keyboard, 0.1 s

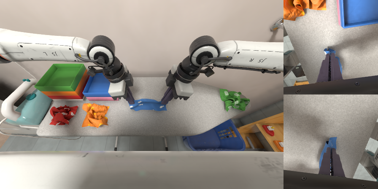R 109 393 237, -20 98 0, 0 0 -100, 3. L -49 393 237, 21 98 0, 0 0 100, 3. Base. Head 0 55. Camera 1341, 0 82 57, 100 0 0

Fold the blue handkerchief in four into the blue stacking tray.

R> f7 w8 z3 L> f7 w9 x3
